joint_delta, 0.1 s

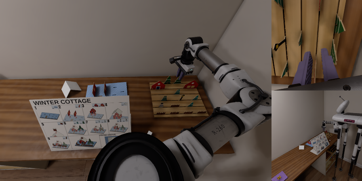R joints 69 94 -95 81 -85 86 -97, 760 -282 141, -1 1 -100, 95 32 0, 18. Torso joints 688. Base. Head 0 53. Camera 244 0 671, 61 0 -80, 0 -100 0

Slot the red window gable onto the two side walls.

R499489508409493511501500 B500500500
